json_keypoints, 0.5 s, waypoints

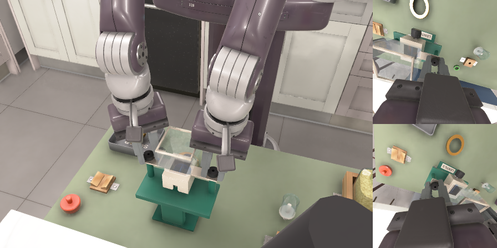R 499 -73 141, 0 10 -100, -59 80 8, 20. L 500 59 142, -1 -10 -100, -8 99 -10, 20. Base. Camera 902 146 647, -69 -24 -69, -32 95 -1
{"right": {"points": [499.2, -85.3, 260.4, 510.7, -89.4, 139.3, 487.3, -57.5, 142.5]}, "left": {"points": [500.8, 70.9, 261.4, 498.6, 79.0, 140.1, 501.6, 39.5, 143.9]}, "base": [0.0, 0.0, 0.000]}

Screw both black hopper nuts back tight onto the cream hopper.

{"right": {"points": [500.4, -86.3, 260.9, 524.0, -85.1, 140.2, 474.4, -62.3, 143.0]}, "left": {"points": [500.3, 72.0, 261.4, 484.4, 81.5, 139.8, 516.1, 37.1, 144.5]}, "base": [0.1, 0.0, 0.000]}
